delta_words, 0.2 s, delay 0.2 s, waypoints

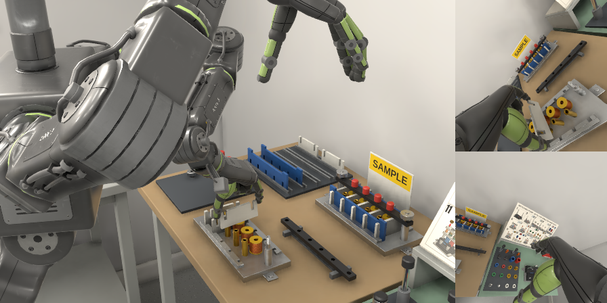R 101 208 677, 0 100 0, 99 0 11, 96, tips 15 -12 123, 21 106 124, 4 106 125, -13 107 122, -28 104 102. L 5 593 973, -4 97 25, -89 7 -45, 60, tips 15 4 125, 15 -97 125, 6 -45 64, -10 -42 58, -22 -41 52. Base. Camera 1542, -1 43 90, 100 3 0

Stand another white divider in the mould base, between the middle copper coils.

R right 0 tipaway 0t500500500 L down 1 away 2 tipaway 0 close 15t500493501i500506502m500500500r500500500l501501501 B500500500
